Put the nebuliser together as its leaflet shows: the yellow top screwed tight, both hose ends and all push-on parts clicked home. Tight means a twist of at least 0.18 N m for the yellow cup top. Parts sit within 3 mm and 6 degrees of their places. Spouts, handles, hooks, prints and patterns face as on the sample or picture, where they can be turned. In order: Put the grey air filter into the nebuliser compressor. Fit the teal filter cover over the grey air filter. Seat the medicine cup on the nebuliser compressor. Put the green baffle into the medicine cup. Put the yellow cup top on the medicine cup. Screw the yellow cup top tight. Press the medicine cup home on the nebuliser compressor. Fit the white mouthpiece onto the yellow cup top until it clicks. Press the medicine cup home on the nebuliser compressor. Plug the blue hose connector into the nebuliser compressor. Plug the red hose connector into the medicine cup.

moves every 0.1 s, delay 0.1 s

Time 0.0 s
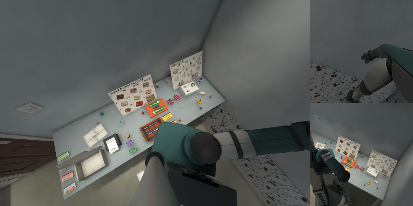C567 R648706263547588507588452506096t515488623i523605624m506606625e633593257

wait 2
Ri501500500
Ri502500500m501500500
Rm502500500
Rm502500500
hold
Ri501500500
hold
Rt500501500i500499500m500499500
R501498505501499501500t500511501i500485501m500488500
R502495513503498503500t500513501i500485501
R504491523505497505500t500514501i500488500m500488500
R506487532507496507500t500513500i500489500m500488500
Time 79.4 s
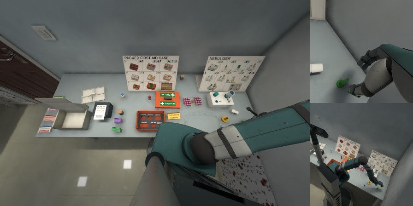C567 R675679295508600503594492532053t515513624i524581626m506581625e607550268

R501509501t500513500i500488500m500488500
R502518501
R502524501t500508500i500492500m500492500
R501526500t500507499i499497499m500497499
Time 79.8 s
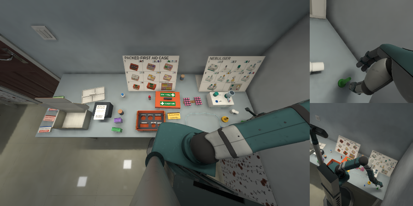C567 R675683295508600503594492532035t515522624i524571626m506572626e610553269

R500522500t500503500i500497500m500497500
R500516500t500505499i499495499m500496499
R500508500t501514496i499490498m500492497
Rt500504499i500498499m500498499
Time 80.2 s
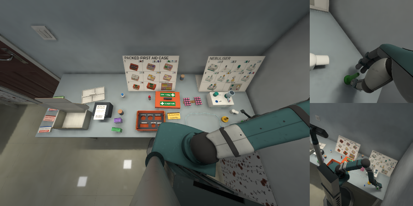C567 R675692295508600503594492532025t515527624i524567625m506567625e615560271

Rt500495501i501503501m500502501
hold
Rt500500502i500498501m500498502
Rt500503501i500495500m500496501
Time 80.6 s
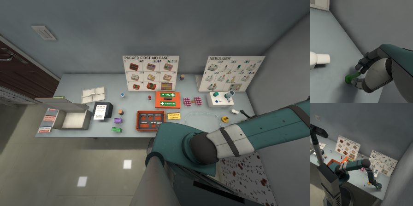C567 R675693295508600503594492532022t515529624i524566625m506566625e615560271

Rt500505500i500495500m500495500
Rt500505500i500495500m500494500
Rt500505500i500495500m500494500
Rt500504500i500494500m500494500
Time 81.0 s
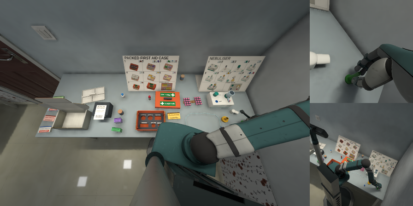C567 R675693295508600503594492532012t515533624i524560626m506561626e615560271

Rt500505500i500494500m500494500
Rt500505500i500494500m500494500
Rt500502499i500498499m500499499
Rt500506497i499498498m500498497
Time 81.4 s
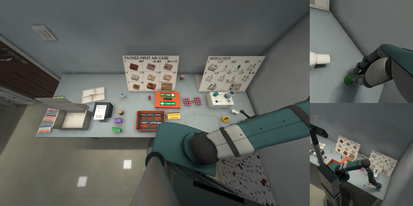C567 R675692295508600503594492532002t516537625i524554626m506554626e615560271

R500500500t500510496i498497498m500496497
hold
Ri499495498
hold
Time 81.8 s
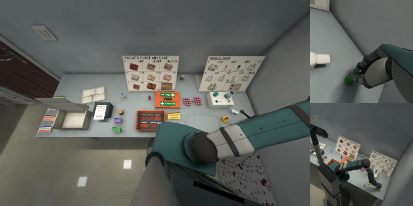C567 R675692295508600503594492532001t516539624i524554625m506554625e615560271

hold
hold
hold
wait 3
R500498500
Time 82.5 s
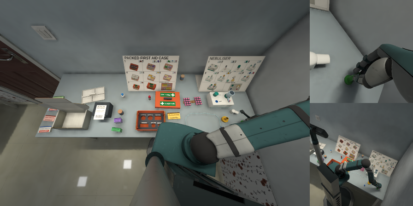C567 R675692295508600503594492532000t516538624i524553625m506554625e615560271

R500491500
R500481500
R500469500
R500459500
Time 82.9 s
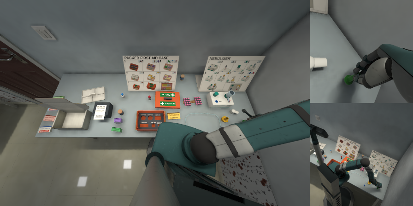C567 R675687295508600503594492532000t516538624i524553625m506554625e613557270

R499453500
R499450501
R497450506500498500500
R493452513500497500500
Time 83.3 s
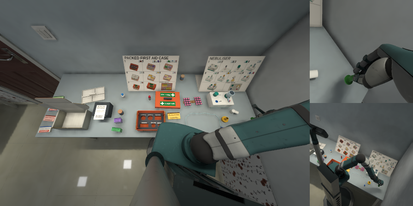C567 R675666296508600503594491532000t516538624i524553625m506554625e601544266

R486462524500494501500
R479473534500492501500
R476485541500490500500
R474495544500489500500
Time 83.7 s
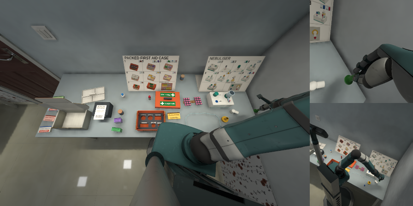C567 R668651307508600503591492542000t516538624i524553625m506554625e587536265

R473499546500488500500
R473500547500488500500
R472500547500489501500
R472501546500489501500
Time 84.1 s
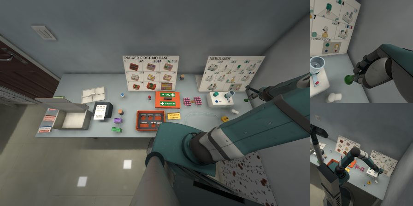C567 R657650326507600504582492557000t516538624i524553625m506554625e583535270

R474503543501490500500
R478506537501492500500
R485512524501495500500
R493515511
